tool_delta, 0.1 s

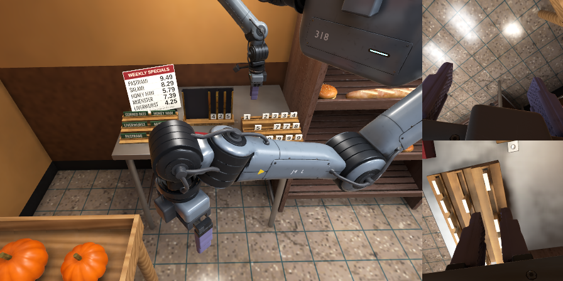R 188 659 1032, 0 100 0, -3 0 100, 22. L -56 466 261, 0 100 0, -65 0 76, 94. Base. Camera 857, -1 68 74, 100 2 0

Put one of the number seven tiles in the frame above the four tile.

R461480523500500499500 L500500500 B500500500
